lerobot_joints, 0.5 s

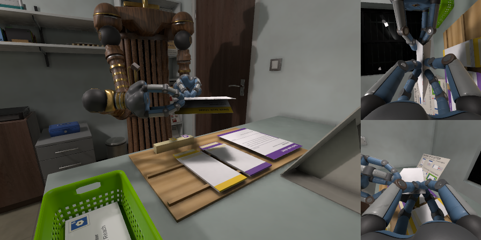R joints -18 23 35 91 76 -90 61, 761 -59 242, 33 94 -1, 70 -25 -67, 3, tips 0 -11 177, 10 0 176, 1 12 177, -10 1 176. L joints -43 -5 20 127 -4 -41 51, 696 9 240, 93 -33 -15, -34 -64 -69, 15, tips 0 24 176, 9 0 177, -1 -10 177, -25 3 175. Torso joints 393. Base. Camera 1309 -275 330, -90 35 -26, 37 93 -2
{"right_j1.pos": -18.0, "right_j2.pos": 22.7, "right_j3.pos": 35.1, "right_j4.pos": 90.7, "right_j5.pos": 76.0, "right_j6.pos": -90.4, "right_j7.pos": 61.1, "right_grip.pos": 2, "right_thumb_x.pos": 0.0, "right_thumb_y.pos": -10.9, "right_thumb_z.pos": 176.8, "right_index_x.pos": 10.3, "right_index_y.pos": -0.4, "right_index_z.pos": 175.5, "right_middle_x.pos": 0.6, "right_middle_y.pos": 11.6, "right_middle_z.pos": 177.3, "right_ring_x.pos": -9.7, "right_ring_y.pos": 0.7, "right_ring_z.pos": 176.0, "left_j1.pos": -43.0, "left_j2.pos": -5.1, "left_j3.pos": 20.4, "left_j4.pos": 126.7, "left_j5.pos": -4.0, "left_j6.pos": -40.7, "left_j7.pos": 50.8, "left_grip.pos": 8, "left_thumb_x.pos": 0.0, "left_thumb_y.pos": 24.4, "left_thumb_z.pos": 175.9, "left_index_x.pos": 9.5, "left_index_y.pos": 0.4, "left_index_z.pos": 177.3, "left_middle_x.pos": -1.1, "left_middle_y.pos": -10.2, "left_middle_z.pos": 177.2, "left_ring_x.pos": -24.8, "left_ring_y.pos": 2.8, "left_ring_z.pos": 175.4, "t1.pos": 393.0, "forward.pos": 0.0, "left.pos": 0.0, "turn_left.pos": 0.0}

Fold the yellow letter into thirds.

{"right_j1.pos": -18.1, "right_j2.pos": 22.7, "right_j3.pos": 35.1, "right_j4.pos": 90.6, "right_j5.pos": 76.1, "right_j6.pos": -90.3, "right_j7.pos": 61.1, "right_grip.pos": 7, "right_thumb_x.pos": 0.0, "right_thumb_y.pos": -17.9, "right_thumb_z.pos": 177.2, "right_index_x.pos": 17.2, "right_index_y.pos": -0.7, "right_index_z.pos": 176.3, "right_middle_x.pos": 0.2, "right_middle_y.pos": 18.5, "right_middle_z.pos": 177.6, "right_ring_x.pos": -16.5, "right_ring_y.pos": 0.4, "right_ring_z.pos": 176.2, "left_j1.pos": -43.0, "left_j2.pos": -5.1, "left_j3.pos": 20.4, "left_j4.pos": 126.7, "left_j5.pos": -3.9, "left_j6.pos": -40.8, "left_j7.pos": 50.8, "left_grip.pos": 0, "left_thumb_x.pos": 0.0, "left_thumb_y.pos": 11.6, "left_thumb_z.pos": 168.7, "left_index_x.pos": -15.6, "left_index_y.pos": 0.3, "left_index_z.pos": 159.2, "left_middle_x.pos": -0.1, "left_middle_y.pos": 14.3, "left_middle_z.pos": 159.7, "left_ring_x.pos": -6.0, "left_ring_y.pos": -0.6, "left_ring_z.pos": 165.0, "t1.pos": 393.0, "forward.pos": 0.0, "left.pos": 0.0, "turn_left.pos": 0.0}
